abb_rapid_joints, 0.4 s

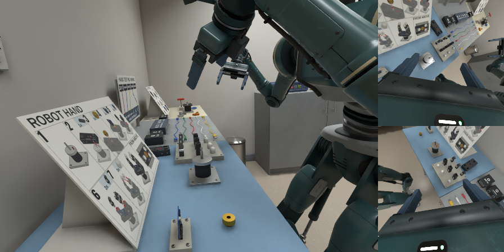R joints -12 47 55 133 -72 103 -48, 294 -330 263, 43 62 -66, 90 -33 27, 103. L joints 51 42 -18 113 -87 89 14, 457 149 315, 26 -73 -63, -69 -59 41, 102. Torso joints 387. Base. Camera 519 631 301, -2 -97 -22, -100 4 -8
T_ROB_R: MoveAbsJ [-11.9,46.8,55.2,132.9,-71.7,102.6,-48.1], vmax, fine, tool0;
T_ROB_R: g_MoveTo 102.9;
T_ROB_L: MoveAbsJ [50.8,42.5,-18.3,112.8,-86.9,89.4,14.3], vmax, fine, tool0;
T_ROB_L: g_MoveTo 102.0;
Set_torso [386.8];
Set_base [0.0,0.0,0.0];

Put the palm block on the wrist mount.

T_ROB_R: MoveAbsJ [-7.2,53.3,32.1,133.3,-92.0,86.7,-33.7], vmax, fine, tool0;
T_ROB_R: g_MoveTo 82.4;
T_ROB_L: MoveAbsJ [44.9,51.1,-18.5,122.5,-96.0,89.0,20.3], vmax, fine, tool0;
T_ROB_L: g_MoveTo 48.5;
Set_base [-0.2,0.3,0.0];
